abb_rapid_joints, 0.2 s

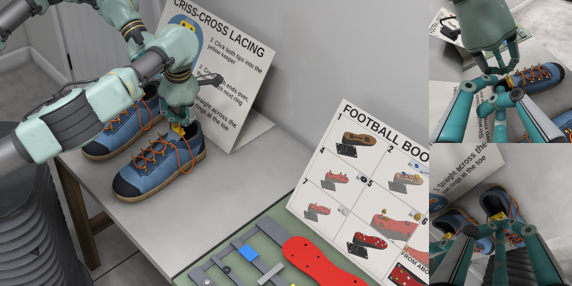R joints 115 -3 -112 51 -81 98 -44, 583 64 163, 1 15 -99, -46 -88 -14, 0, tips 0 -7 146, 8 4 147, -6 3 146. L joints 108 55 -98 108 -76 42 -110, 557 125 211, 41 -75 -52, -85 -53 10, 21, tips 0 -28 103, 12 -7 147, -12 -7 147. Torso joints 199. Base. Camera 533 -887 1000, 10 71 -70, 99 -14 0
T_ROB_R: MoveAbsJ [114.8,-3.3,-111.8,51.0,-81.4,98.5,-44.1], vmax, fine, tool0;
T_ROB_R: g_MoveTo 0.0;
T_ROB_R: Set_thumb [0.0,-7.3,146.0];
T_ROB_R: Set_index [7.9,3.9,146.8];
T_ROB_R: Set_middle [-5.8,2.8,146.1];
T_ROB_L: MoveAbsJ [108.0,55.2,-97.6,107.7,-75.8,42.5,-110.4], vmax, fine, tool0;
T_ROB_L: g_MoveTo 21.3;
T_ROB_L: Set_thumb [0.0,-28.5,102.6];
T_ROB_L: Set_index [12.1,-6.6,146.6];
T_ROB_L: Set_middle [-11.9,-6.8,146.7];
Set_torso [199.5];
Set_base [0.0,0.0,0.0];

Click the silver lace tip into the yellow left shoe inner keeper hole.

T_ROB_R: MoveAbsJ [114.2,-9.0,-115.9,43.6,-83.0,104.7,-50.3], vmax, fine, tool0;
T_ROB_R: g_MoveTo 0.6;
T_ROB_R: Set_thumb [0.0,5.5,138.5];
T_ROB_R: Set_index [-7.3,-5.0,137.0];
T_ROB_R: Set_middle [8.8,-4.3,137.1];
T_ROB_L: MoveAbsJ [109.0,58.1,-100.4,113.8,-86.1,36.6,-108.6], vmax, fine, tool0;
T_ROB_L: g_MoveTo 21.1;
T_ROB_L: Set_thumb [0.0,-28.5,102.1];
T_ROB_L: Set_index [12.7,-6.3,146.5];
T_ROB_L: Set_middle [-11.7,-6.9,146.7];
Set_base [0.0,-0.1,0.0];
